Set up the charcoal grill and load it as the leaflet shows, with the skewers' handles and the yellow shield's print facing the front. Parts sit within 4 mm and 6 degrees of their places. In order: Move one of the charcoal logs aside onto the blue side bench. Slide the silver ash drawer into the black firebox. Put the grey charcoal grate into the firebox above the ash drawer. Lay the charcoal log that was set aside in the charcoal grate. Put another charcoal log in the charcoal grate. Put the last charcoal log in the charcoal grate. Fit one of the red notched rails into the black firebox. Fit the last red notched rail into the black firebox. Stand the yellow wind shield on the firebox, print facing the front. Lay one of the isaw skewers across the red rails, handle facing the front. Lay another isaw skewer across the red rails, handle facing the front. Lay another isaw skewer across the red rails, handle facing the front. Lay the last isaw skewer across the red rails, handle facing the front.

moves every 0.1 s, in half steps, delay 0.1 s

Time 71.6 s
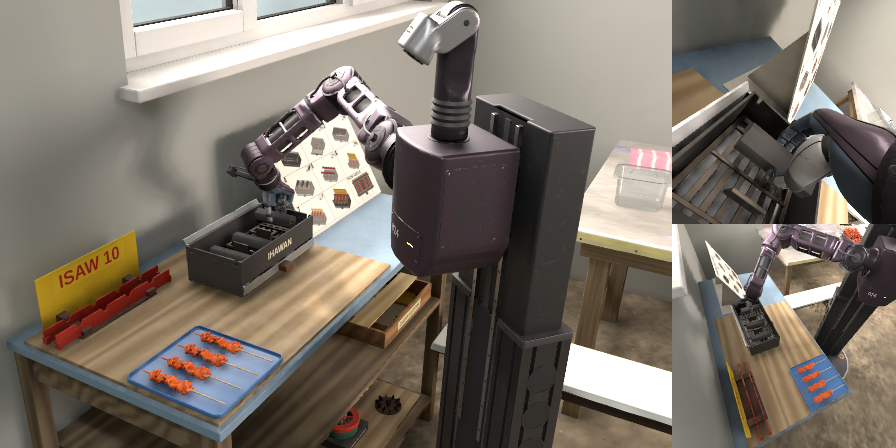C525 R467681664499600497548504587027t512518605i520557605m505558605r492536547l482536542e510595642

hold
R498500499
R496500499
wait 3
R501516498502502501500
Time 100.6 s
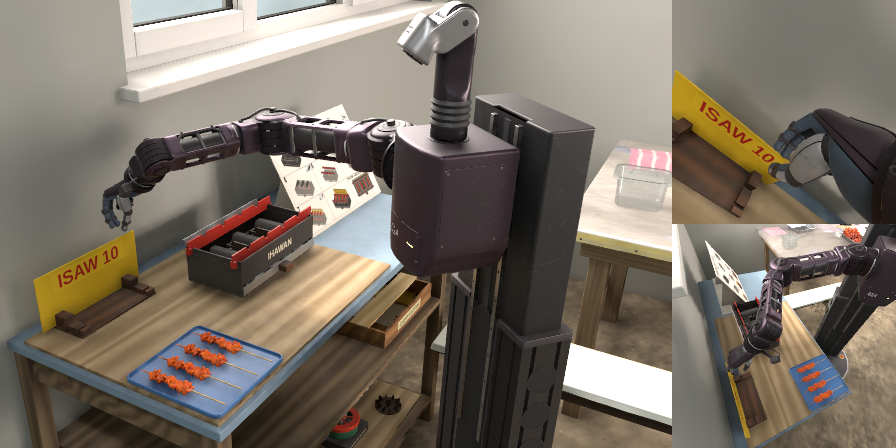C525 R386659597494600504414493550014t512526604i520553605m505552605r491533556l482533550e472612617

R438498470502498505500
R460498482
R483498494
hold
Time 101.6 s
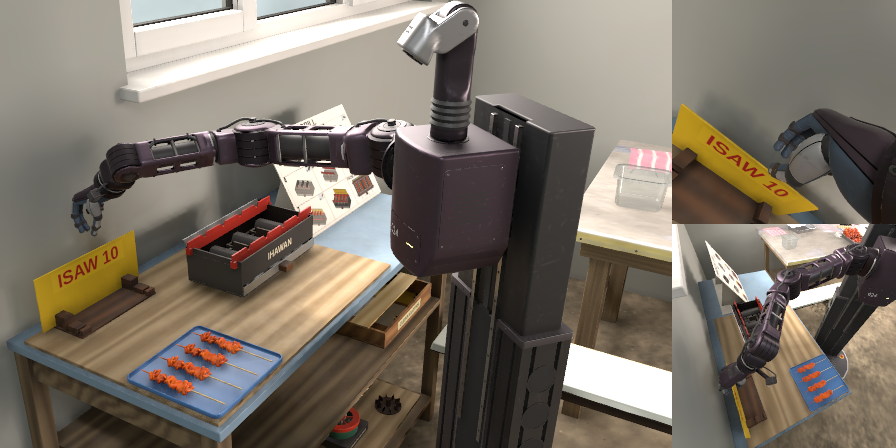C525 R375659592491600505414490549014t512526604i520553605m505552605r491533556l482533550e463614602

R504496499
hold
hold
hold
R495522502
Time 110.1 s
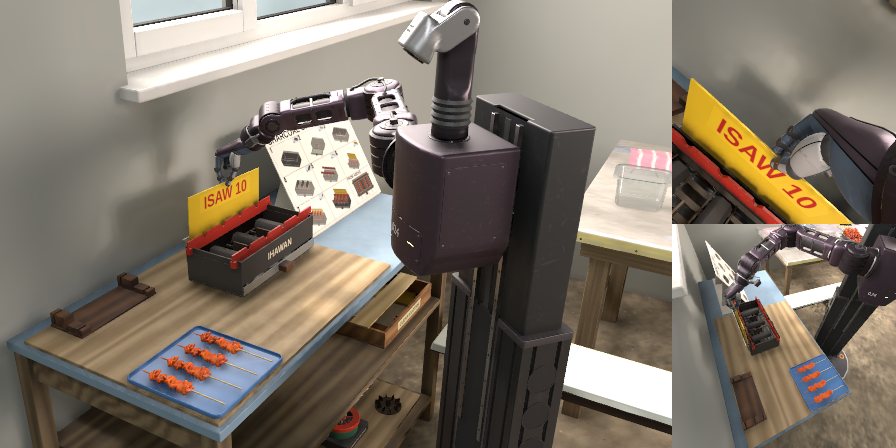C525 R438657656487599492408491539000t513533605i520545605m506543605r491536547l482535543e531602646

R496526488506500496500
R496518488505500498500
R498508493
hold
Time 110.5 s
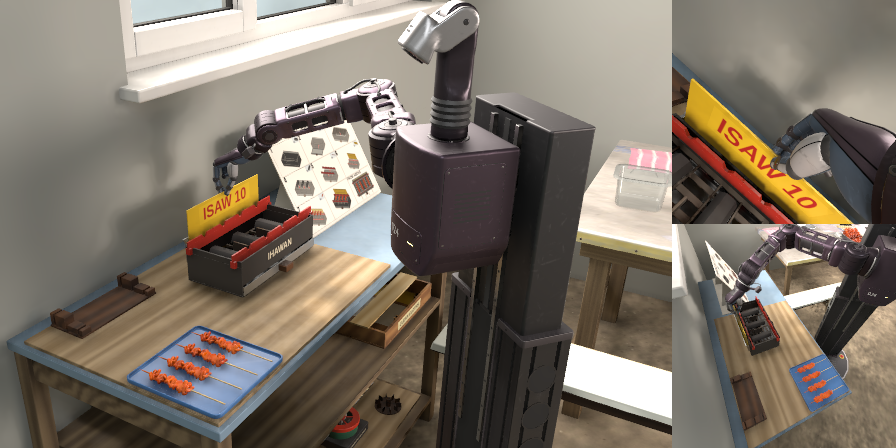C525 R437662655490599495408493538000t513533604i520545605m506543605r491536547l482535543e529602646

hold
R501500498
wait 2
Rt499508497i500497499m499496498
Rt500499500i500499500m500499500
Rt500498500i500502500m500502500
Rt500496500i500504500m500504500
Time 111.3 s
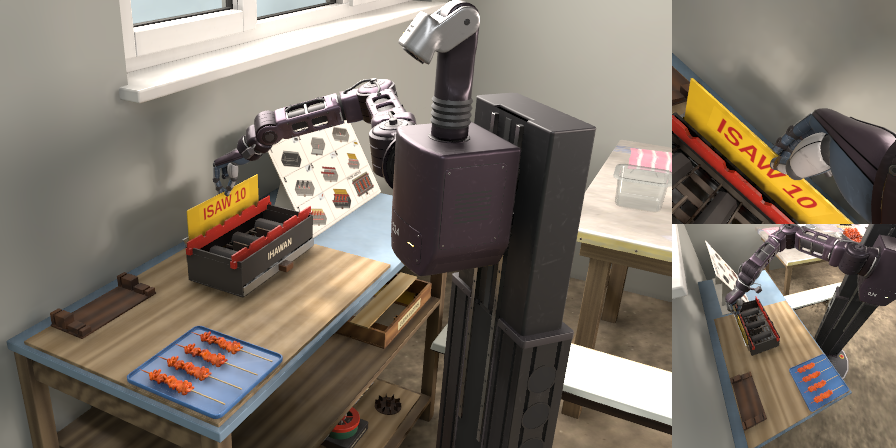C525 R437662655490599495408492538000t513532605i520545606m506543606r491536547l482535543e528602646

Rt500494500i501509500m501510500r500500501l500500501
Ri500506500m500509500r500499504l500499504
Rt499497500m499505500r500499503
Rr500499505l500499502
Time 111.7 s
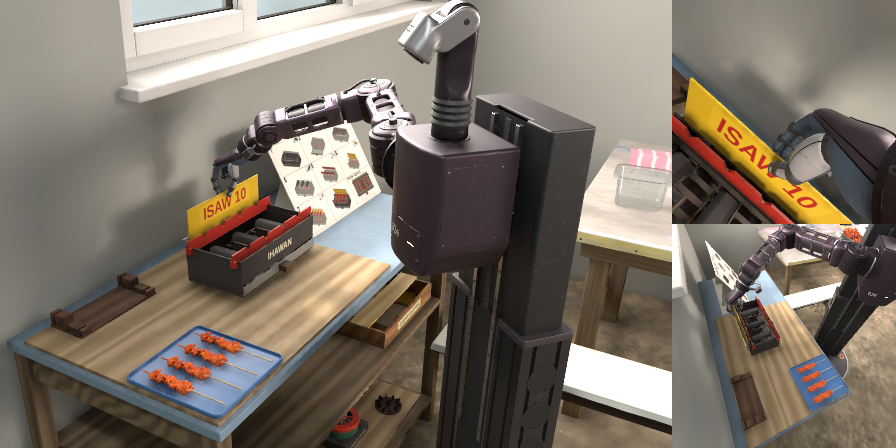C525 R437662655490599495408493538013t513526605i521552605m507552605r491535549l482534544e528602646

R499486496i500501500m499501500r500500503l501499503
R500460494500498500500t500499500e506500500
R500450470501490498500t500491500i500509500m500509500r500500502e506498500
R497466429501478498500m500508500l500500502e500500500
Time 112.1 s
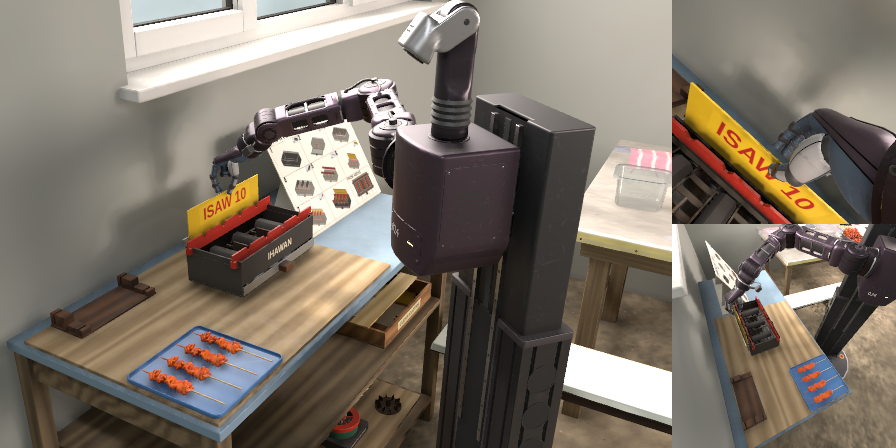C525 R437659655490599495408493538015t512526605i520553605m506554605r491535553l482533548e529602646

R494490394501470498500e494500500
R493508381501464498500r500499501e479506499
R491514378501464496500
R491516378501464496500
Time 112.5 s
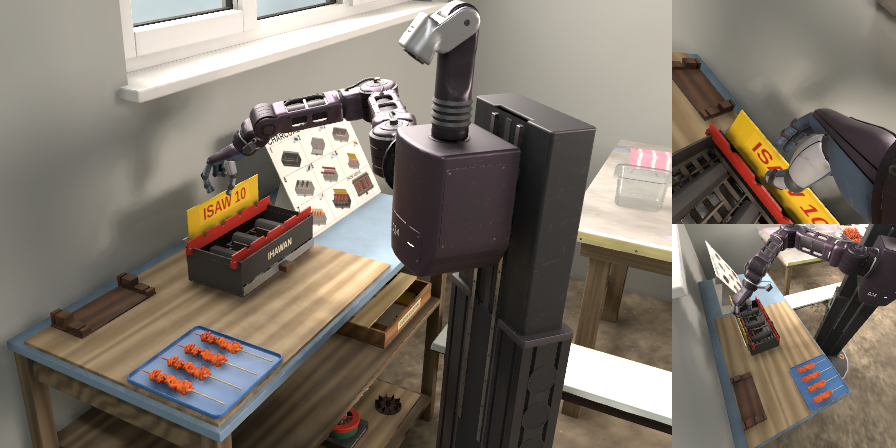C525 R436655637492600494402494520032t512517605i520562605m506562605r491534555l482533550e528602646

R494516377501464498500
R494516377501462498500
R494516377503462499500
R493518379503464499500
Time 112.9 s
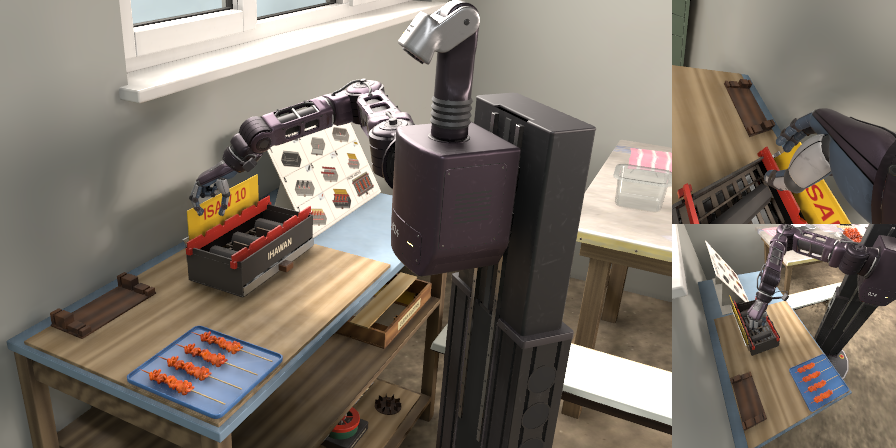C525 R435659613496600494400495495032t512517605i520562605m506562605r491534555l482533550e520603645

R493520379503464499500
R493522379501464496500
R495526382503462499500
R495530382503462499500
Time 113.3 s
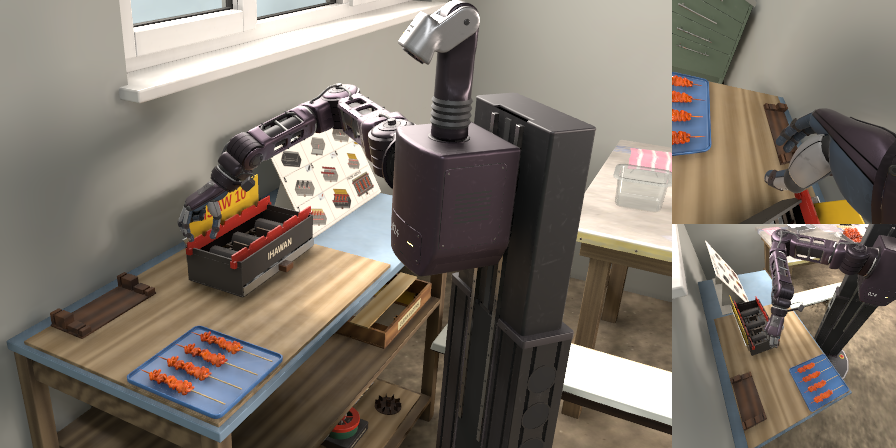C525 R433663590498600495404497471032t512517605i520562605m506562605r491534555l482533550e506605642

R494534384503462499500
R494538384503464499500
R495542386503464499500e419524442
R497544387502464501500e422522437
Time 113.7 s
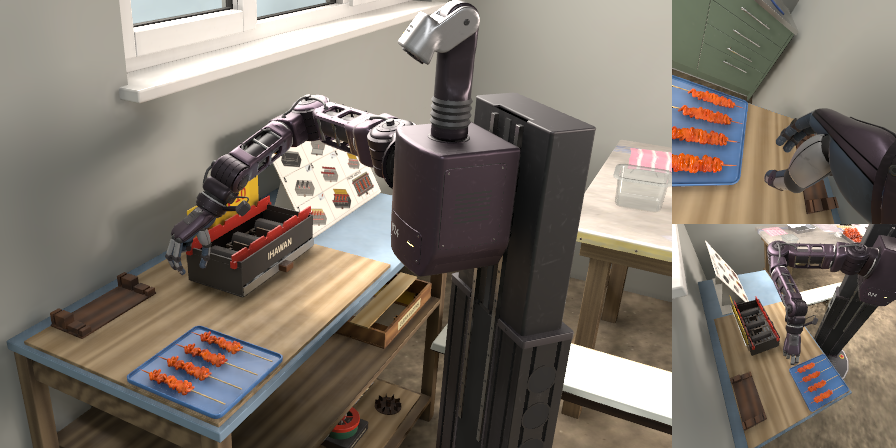C525 R432669567501600497415499447032t512517605i520562605m506562605r491534555l482533550e490610633

R495542388502464501500
R496544389502464501500
R496544391502464501500
R496542395504466501500
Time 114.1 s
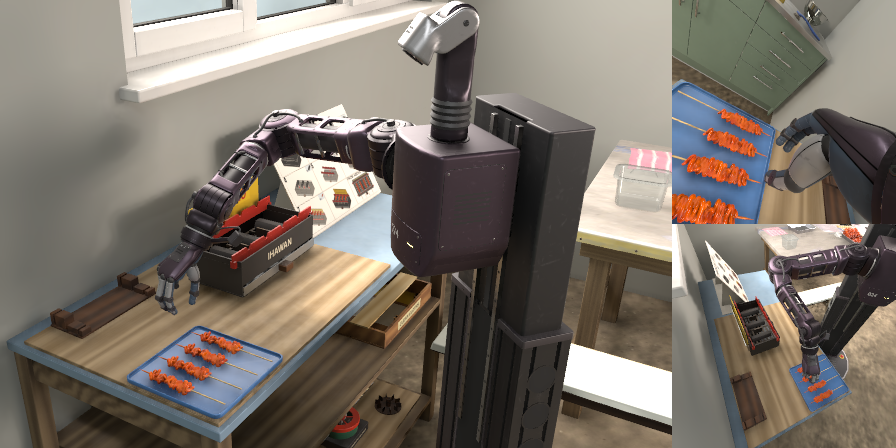C525 R431678544501600499431500427032t512517605i520562605m506562605r491534555l482533550e474615619

R497536406504470501500
R499530423502476501500
R499518449499484502500
R500508475
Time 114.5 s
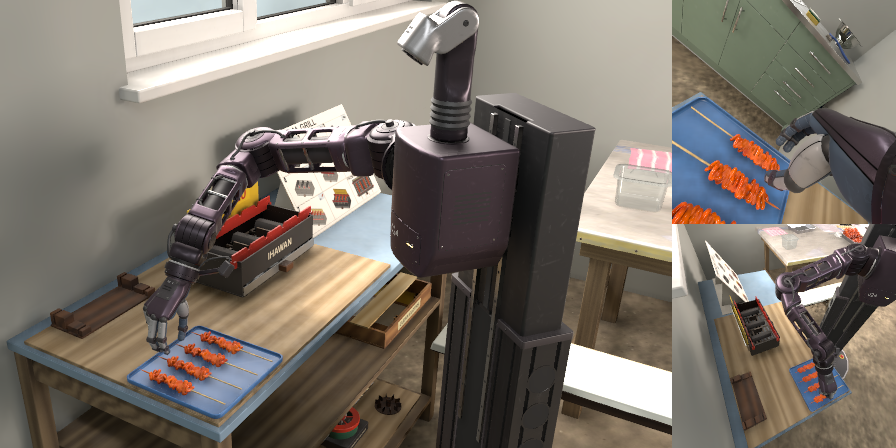C525 R430686526501600502448502414032t512517605i520562605m506562605r491534555l482533550e465620603

hold
R502498501500500500500
hold
hold
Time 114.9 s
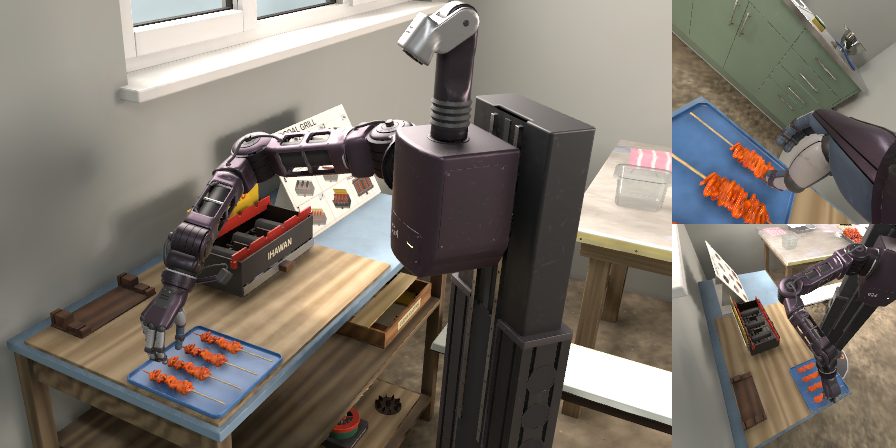C525 R429687523501600501451501413032t512517605i520562605m506562605r491534555l482533550e463621601

hold
R503498499
R504498499
hold
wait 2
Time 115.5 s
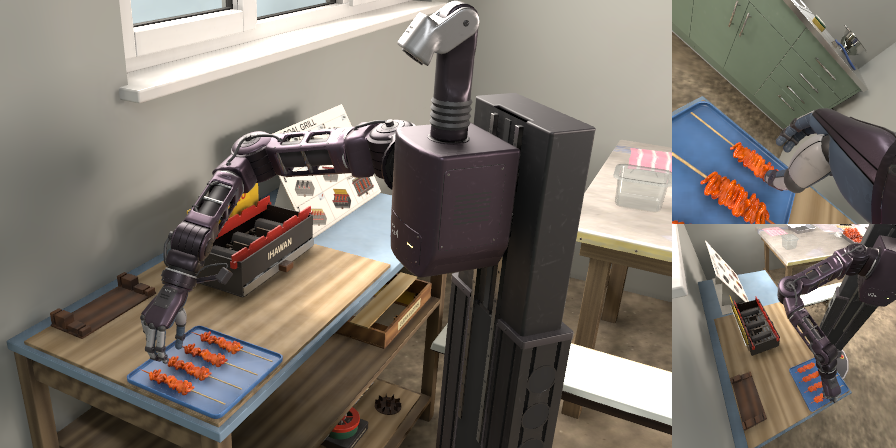C525 R430687523501600501451502413032t512517605i520562605m506562605r491534555l482533550e463621601

R501520496
R499542491
R497558490e497526478
R498560493e497524478
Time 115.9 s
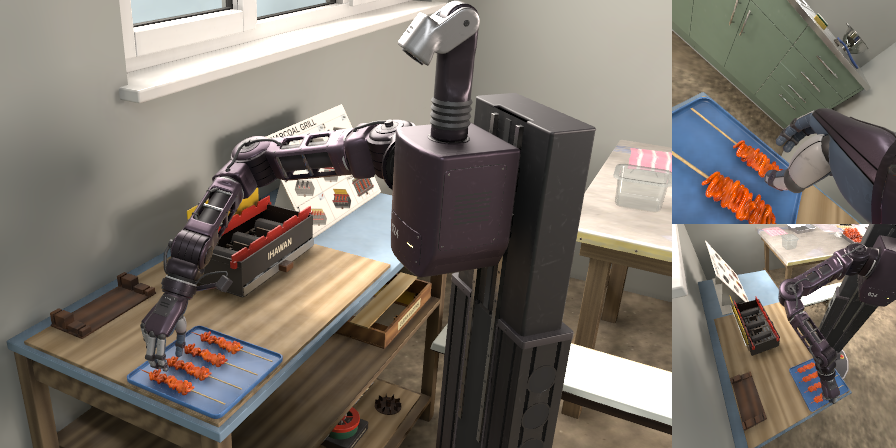C525 R429693522501600501451502413032t512517605i520562605m506562605r491534555l482533550e463623599

R502552494
R501538496
R503520499
hold
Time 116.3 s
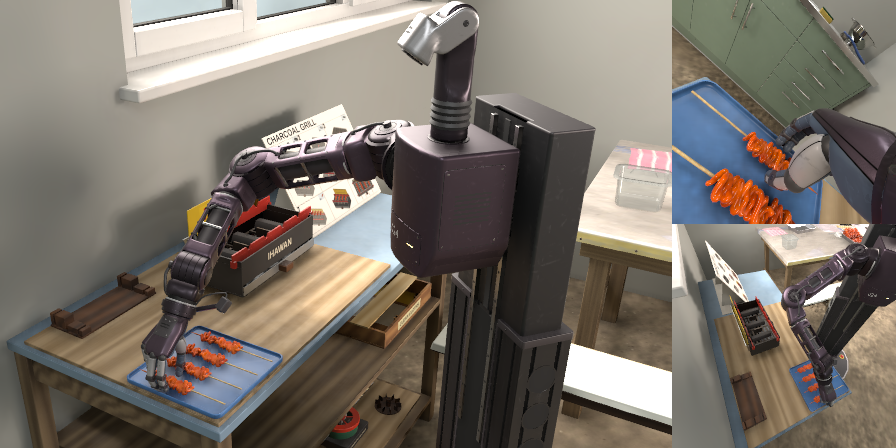C525 R429702521501600501451502413032t512517605i520562605m506562605r491534555l482533550e463627596

hold
R501498498t500506500i500494500m500494500
Ri500489500m500489500
Rt500506500i500494500m500494500
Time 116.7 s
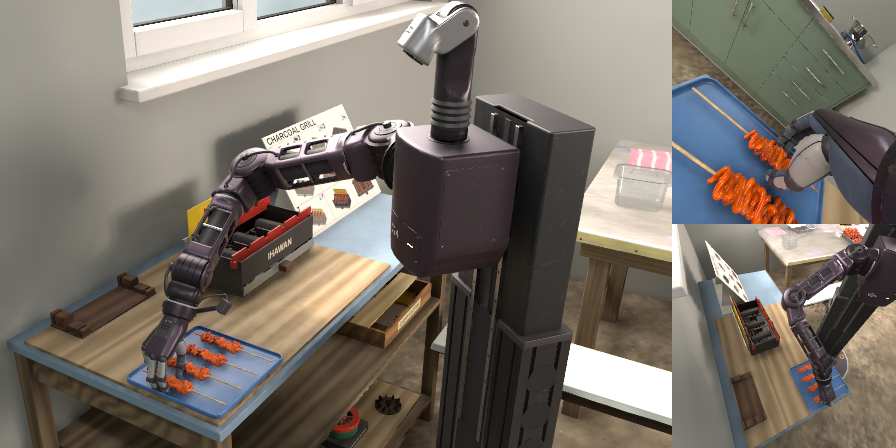C525 R429703521501600501451502413026t512519605i520559606m506559606r491534555l482533550e463628595

Rt500503500i500494500m500497500
Rt501506499i499498499m500499499
Rt501508498i499497499m499497498r500500498l501500498
Ri499498499
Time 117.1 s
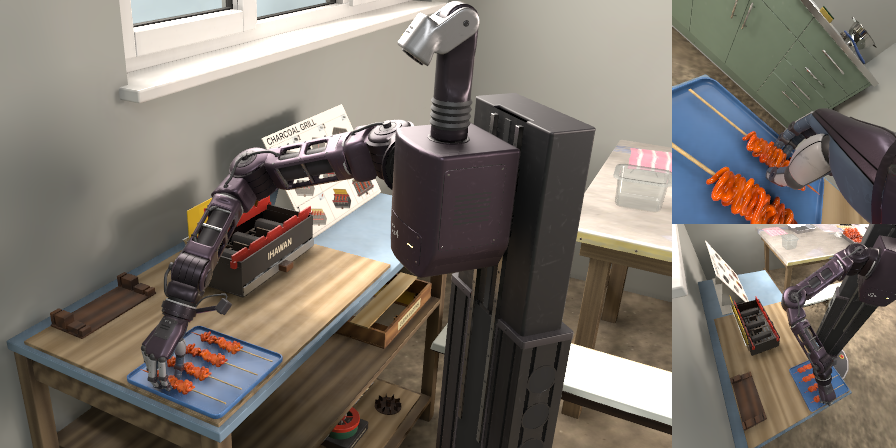C525 R429703521501600501451502413021t512521605i520555606m506555606r491534555l482533550e463628595

Rt501509498i500495499m500495499r500500497
Rt500508498l500500498
hold
Rr500501498l500500498
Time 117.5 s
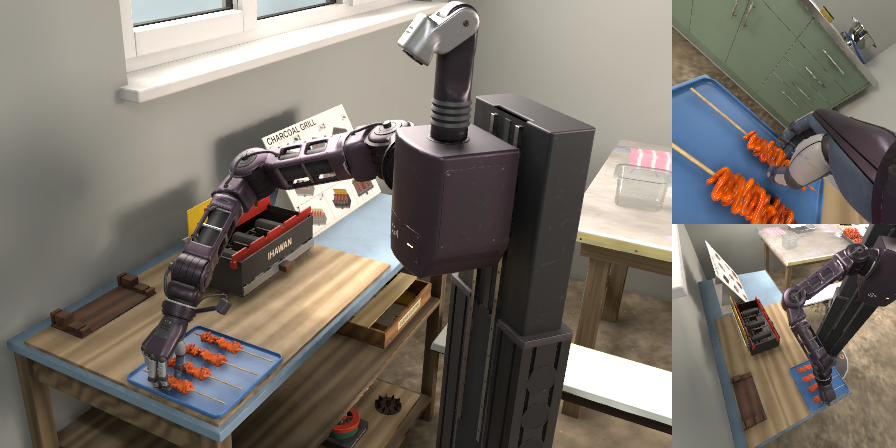C525 R429703521501600501451502413020t512522605i521554606m506554606r491534552l482533547e463628595

hold
R503486503
R504462508
R505440527i499496499r500501499l500501499
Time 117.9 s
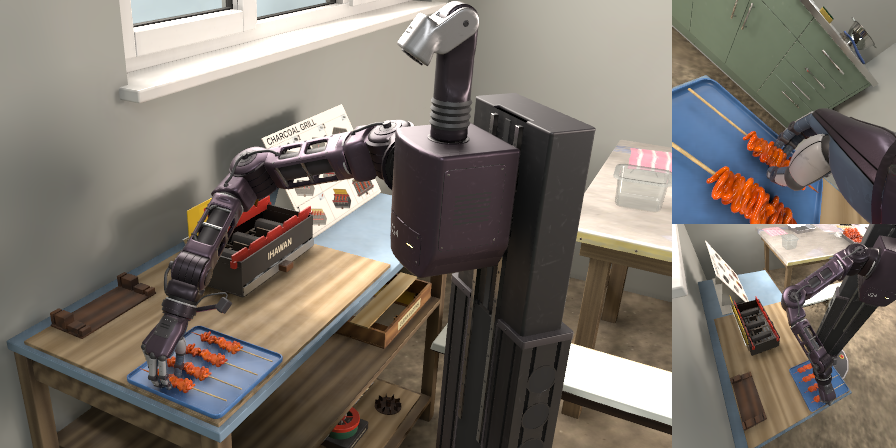C525 R429701522501600501451502413020t512521605i521554606m506554606r491534551l482533546e463628596

R510428556
R514424581
R515422590
R515424590
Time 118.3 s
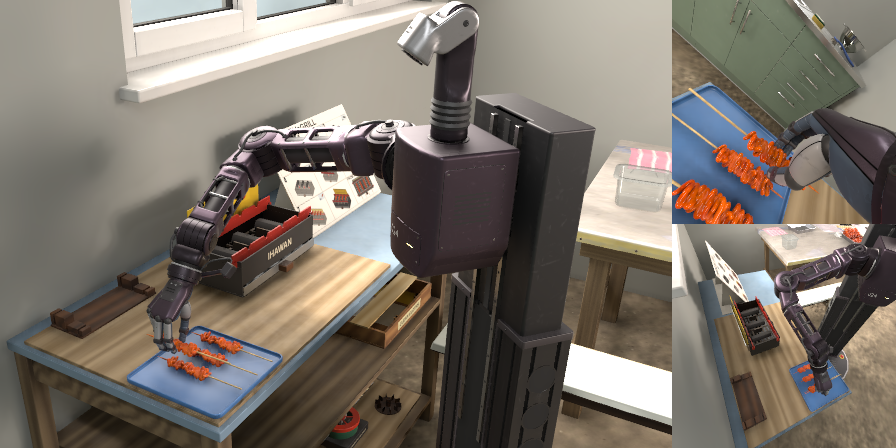C525 R431687534500600501451501413020t512521605i520554606m506554606r492535550l482534545e467620607

R515428590
R516434594
R516444601
R518458608
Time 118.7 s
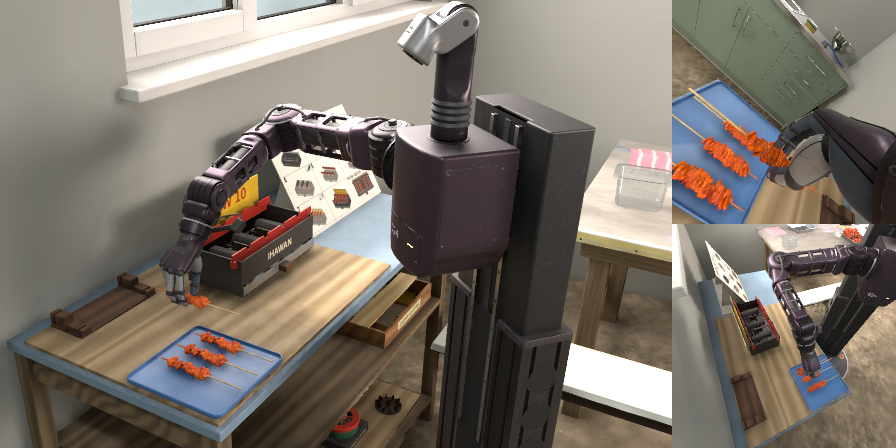C525 R433673552500600501451501413020t512521605i520554606m506554606r492535550l482534545e478611623

R518472612t502508499
R517482614
R517492616
R516498613
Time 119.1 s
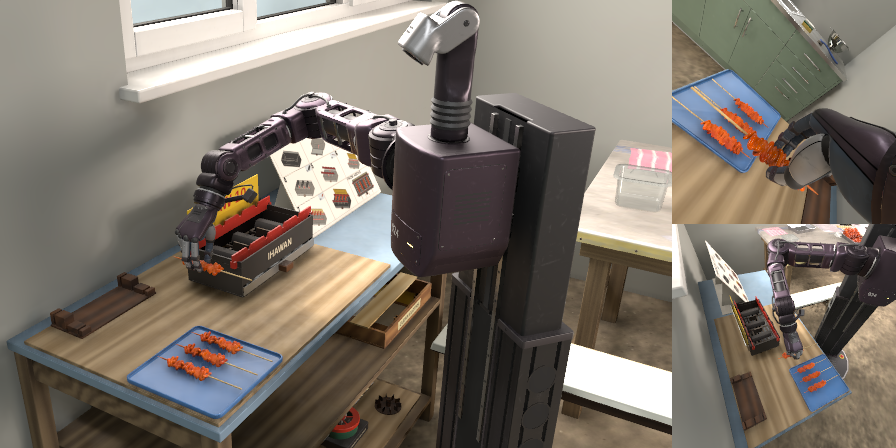C525 R437668575500600501451501413020t513521605i520554606m506554606r492535550l482534545e493608636

R516502613
R516502613
R517502616
R517508610
